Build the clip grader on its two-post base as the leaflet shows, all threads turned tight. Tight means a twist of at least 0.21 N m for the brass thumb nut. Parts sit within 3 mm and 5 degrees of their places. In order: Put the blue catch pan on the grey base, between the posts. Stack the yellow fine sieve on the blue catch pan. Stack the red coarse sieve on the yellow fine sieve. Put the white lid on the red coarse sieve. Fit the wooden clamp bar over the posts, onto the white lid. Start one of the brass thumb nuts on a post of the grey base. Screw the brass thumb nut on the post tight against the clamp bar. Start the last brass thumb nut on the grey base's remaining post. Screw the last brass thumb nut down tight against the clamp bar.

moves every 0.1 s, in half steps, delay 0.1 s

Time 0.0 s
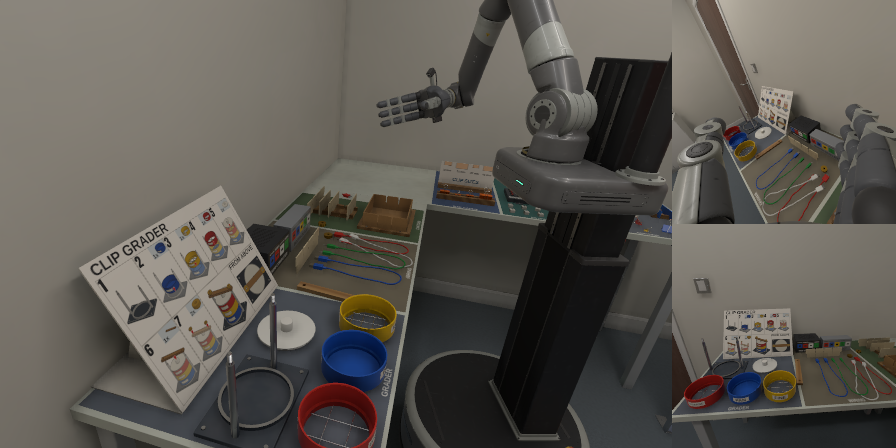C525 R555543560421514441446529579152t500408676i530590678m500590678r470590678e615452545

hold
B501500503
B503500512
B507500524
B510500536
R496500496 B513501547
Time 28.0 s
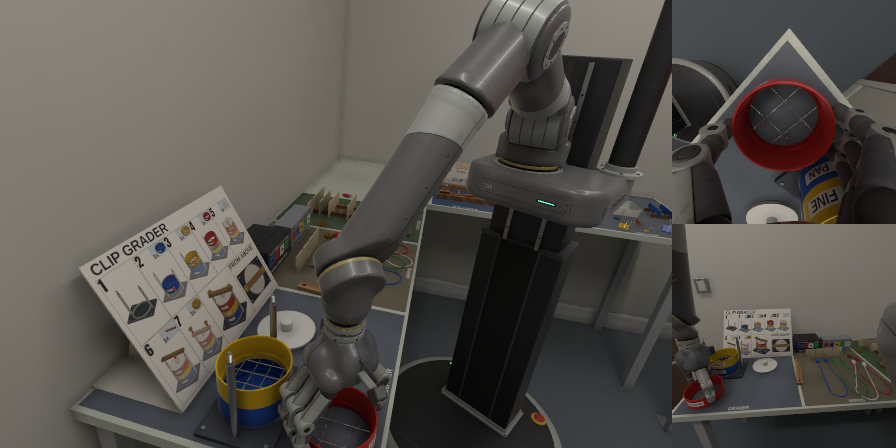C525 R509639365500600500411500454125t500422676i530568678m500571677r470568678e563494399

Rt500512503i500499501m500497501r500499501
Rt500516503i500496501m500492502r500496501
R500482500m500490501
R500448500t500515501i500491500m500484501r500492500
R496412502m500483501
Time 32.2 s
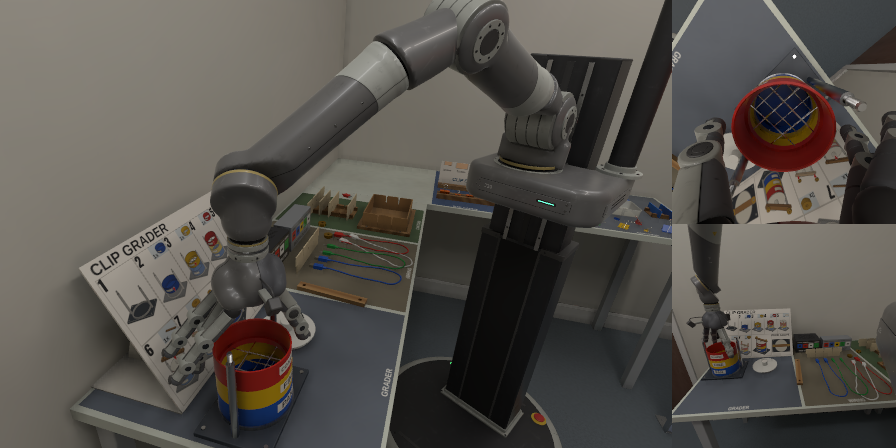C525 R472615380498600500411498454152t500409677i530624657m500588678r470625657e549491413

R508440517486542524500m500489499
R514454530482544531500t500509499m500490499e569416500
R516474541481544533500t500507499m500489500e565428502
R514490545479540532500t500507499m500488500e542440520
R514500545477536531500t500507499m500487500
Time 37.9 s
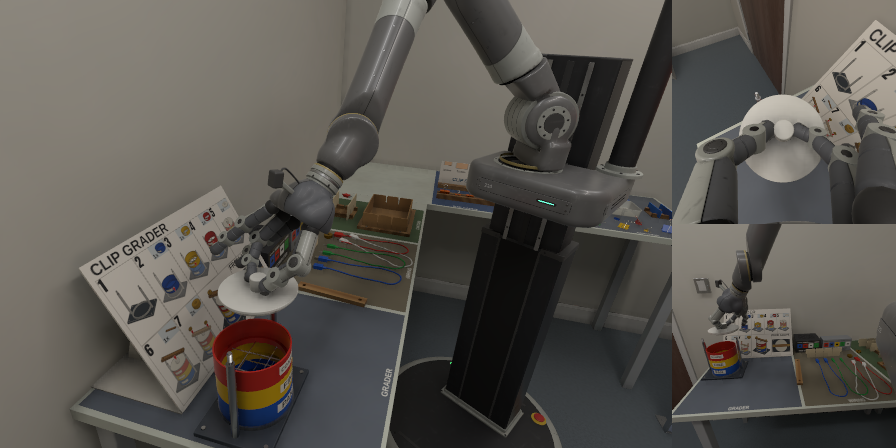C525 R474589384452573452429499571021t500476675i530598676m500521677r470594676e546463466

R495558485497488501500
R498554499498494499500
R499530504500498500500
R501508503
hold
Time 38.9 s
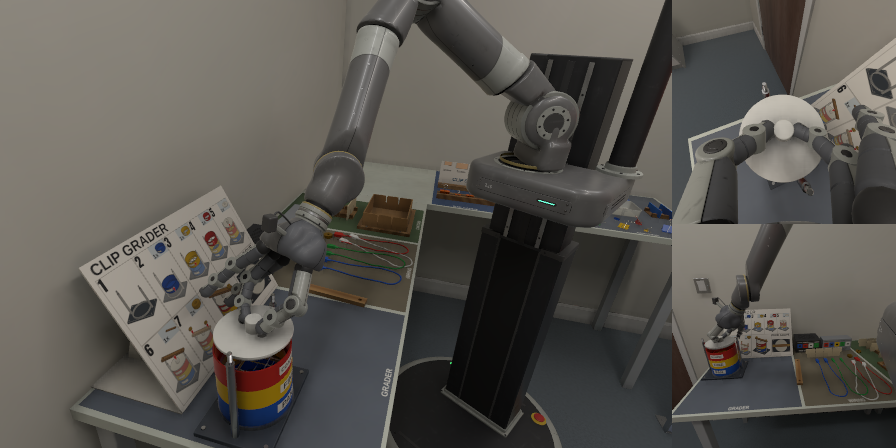C525 R473605381455573449424499565021t500476675i530597676m500521677r470594676e535476467

R502516501
R500514500
R500510500
hold
hold
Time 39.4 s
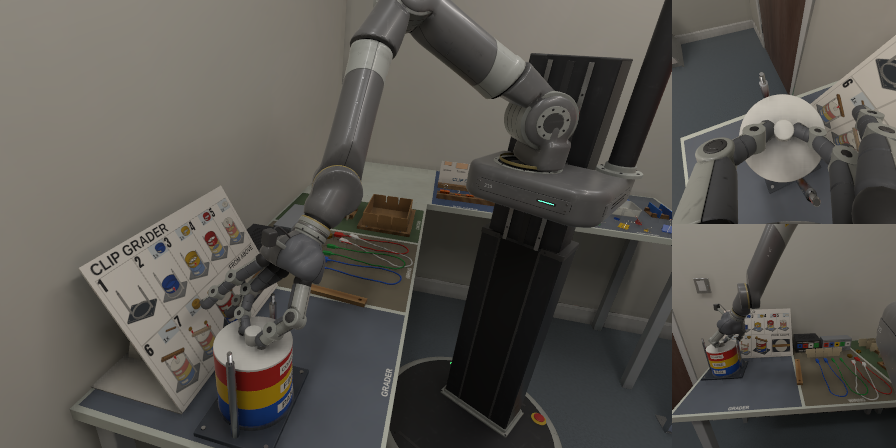C525 R473609381455573448424499565021t500476675i530597676m500521677r470594676e533479467

Rt500508498m500487496
R499498502t500501500m500499500
Rt500499500m500501500
Rt500497500m500502500
Rt500496499m500503499
Rt500492500i500508496m500508500r500509496
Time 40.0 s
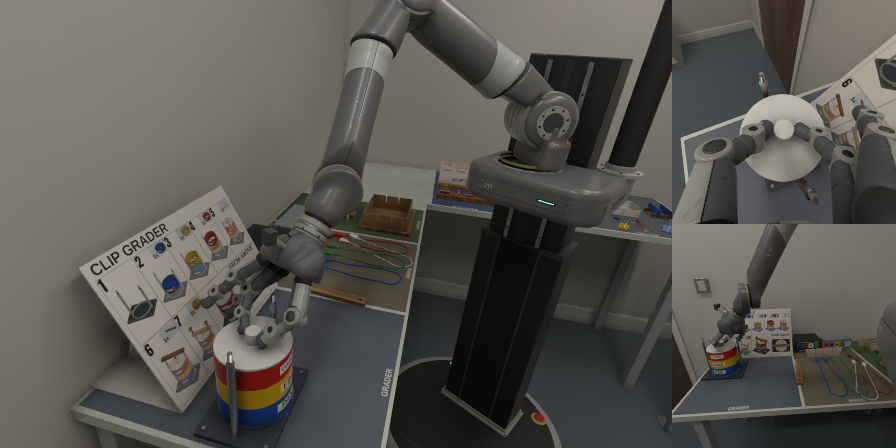C525 R473609381455573448424499565026t500474676i530597676m500523678r470594676e533478467

Ri500516491r500519490
Ri500516490
Ri500512492r500516489
Ri500506495r500513490
R500494500i500507495m500501500r500511492
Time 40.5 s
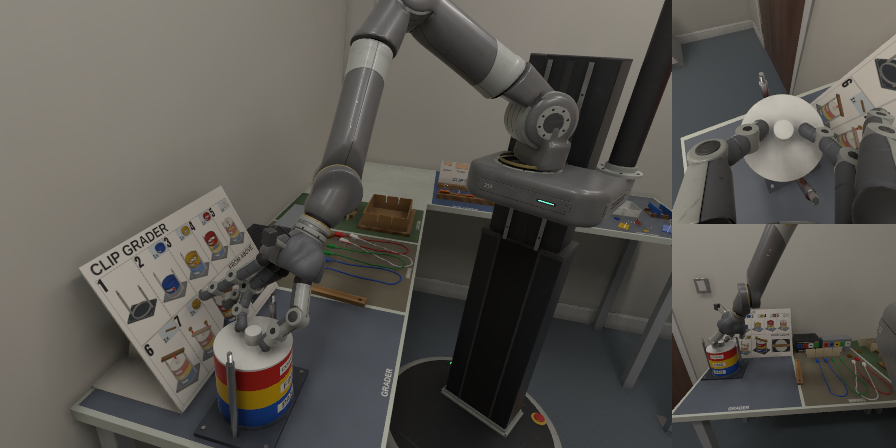C525 R473609381455573448424499565040t500467676i530613667m500531678r470615665e533478467

R500464500501504496500
R501432506499508490500i500505496r500503497
R505422525499514483500i500507494r500501499
R509430549501520477500i500506494r500501499
R512456577504526472500r500504496
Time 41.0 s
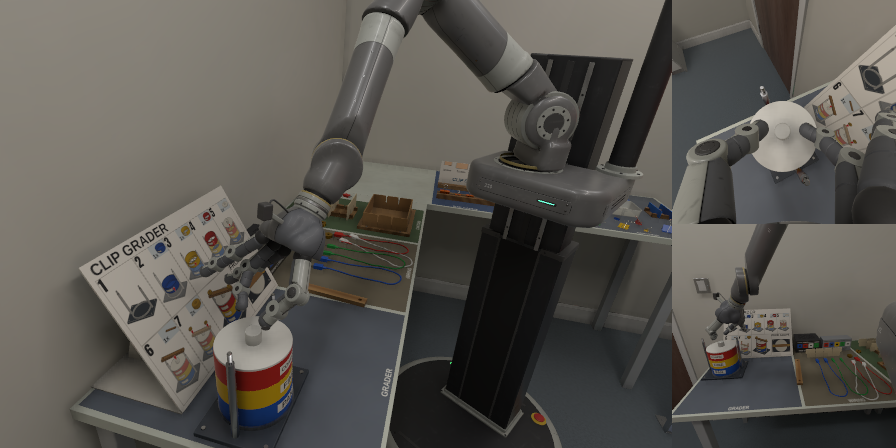C525 R474595385458577452430507571041t500467676i530621660m500531678r470622660e545464468

R518484600505530467500i500503497
R522510612505532467500i500503497r500503497
R526528617506534468500i500503497r500504496
R531544609506534468500i500503497
R536554602507534471500i500503497r500504496
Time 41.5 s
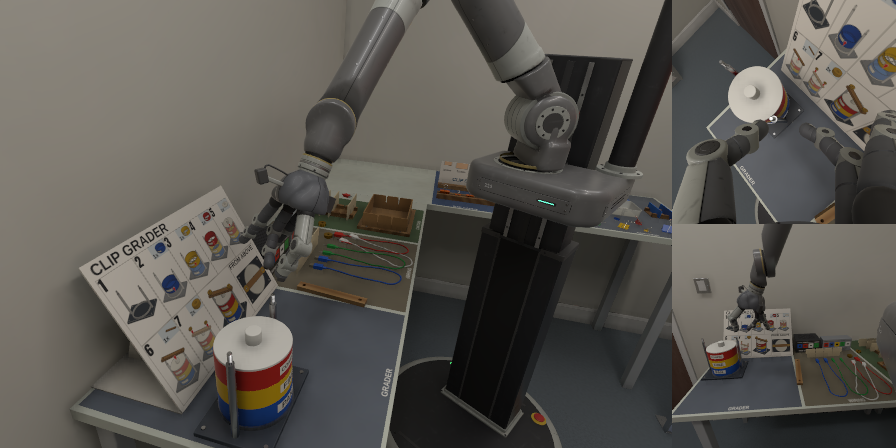C525 R480595414471589466459520589041t500467676i530619662m500531678r470622659e553456470

R538560602509534475500i500503497
R538562602511534476500
R542558600514536476500i500506494
R548554598514536476500
R553550597514536478500e488514482
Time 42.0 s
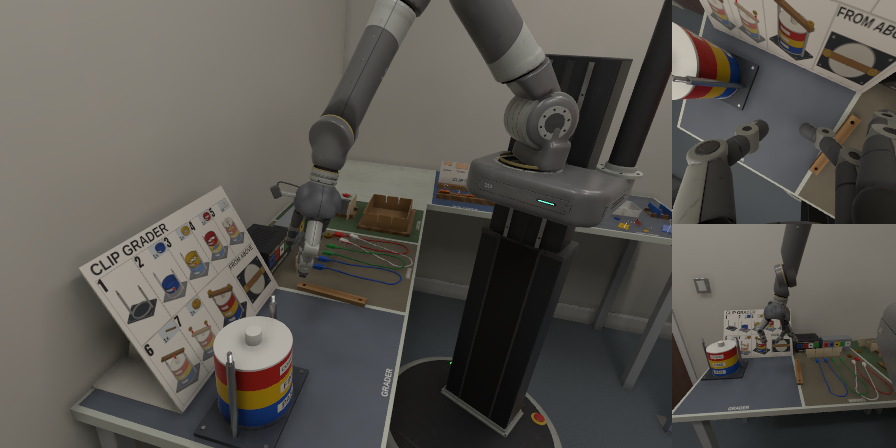C525 R493613445486598483500517599041t500467676i530618662m500531678r470622659e550459467

R557550595516538479500e484518480
R550564581517536482500e469532470
R539578561514532485500e454550465
R524582537512524489500e451560465
R511570517510514492500
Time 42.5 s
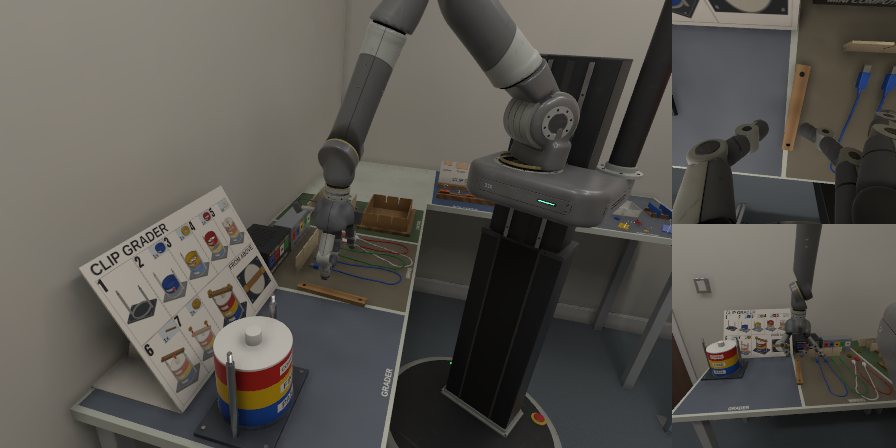C525 R505629464498600497531504595041t500467676i530619662m500531678r470622659e540470461

R504540505
R501512498503502499500
hold
hold
R501520498t500502500m500497500r500503497
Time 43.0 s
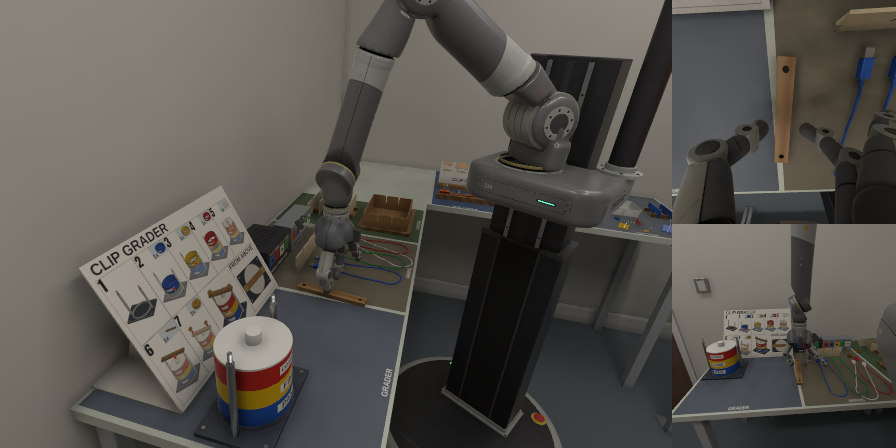C525 R506637465500600500535500594041t500467676i530619662m500531678r470622659e537474458

R502540497t500504499i500505496m500494498r500502498
R501540498t500502500i500506495m500497500r500503497
R500528500499500502500t500505499i500504496m500492498r500502498
Rt500499501i500503497m500502501r500504497
R502502501t500499501i500502498m500502501
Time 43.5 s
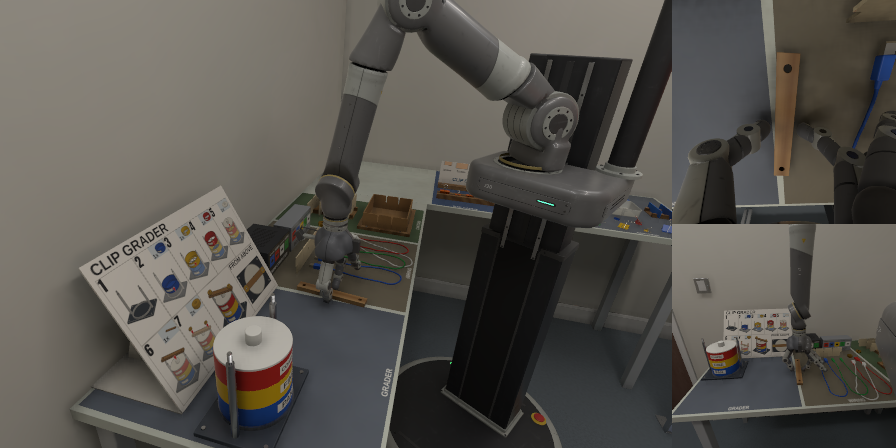C525 R506644465500600500535500594031t500470675i530623659m500525677r470621661e533480460

R500502500r500504496
Rr500502498
Rt500503501m500498501
R500504500t500511501m500490501
Rt500502499i500499501m500496499r500499501
